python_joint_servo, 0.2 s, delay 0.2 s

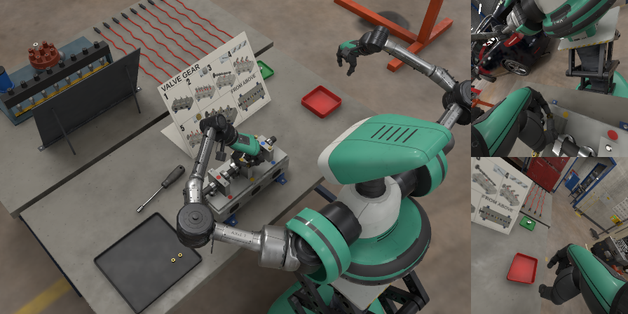R joints 122 87 -88 114 -103 86 -140, 472 -400 252, -1 0 -100, 97 -26 -1, 22, tips 15 21 124, 16 72 125, 6 44 74, -10 40 66, -21 39 60. L joints 108 44 -94 96 133 -83 -77, 430 88 153, 1 0 -100, 61 80 0, 2, tips 18 -34 107, 18 -59 108, 6 -43 74, -10 -41 66, -22 -39 60. Torso joints 227. Base. Camera -257 697 1404, 47 -38 -80, -65 -76 -2
right.servo_j([2.137, 1.513, -1.538, 1.987, -1.790, 1.494, -2.438])
right.gripper.move(0.022)
right.move_thumb(0.015, 0.021, 0.124)
right.move_index(0.016, 0.072, 0.125)
right.move_middle(0.006, 0.044, 0.074)
right.move_ring(-0.010, 0.040, 0.066)
right.move_little(-0.021, 0.039, 0.060)
left.servo_j([1.889, 0.768, -1.635, 1.679, 2.322, -1.448, -1.340])
left.gripper.move(0.002)
left.move_thumb(0.018, -0.034, 0.107)
left.move_index(0.018, -0.059, 0.108)
left.move_middle(0.006, -0.043, 0.074)
left.move_ring(-0.010, -0.041, 0.066)
left.move_little(-0.022, -0.039, 0.060)
torso.move(0.227)
base.move(0.000, 0.000, 0.000)

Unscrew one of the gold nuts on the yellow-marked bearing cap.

right.servo_j([2.137, 1.512, -1.537, 1.989, -1.789, 1.496, -2.436])
right.move_index(0.016, 0.073, 0.125)
left.servo_j([1.848, 0.556, -1.600, 1.484, 2.313, -1.814, -1.802])
left.gripper.move(0.000)
left.move_thumb(0.018, -0.037, 0.104)
left.move_index(0.019, -0.053, 0.106)
left.move_middle(0.006, -0.043, 0.072)
left.move_ring(-0.010, -0.041, 0.064)
left.move_little(-0.021, -0.039, 0.058)
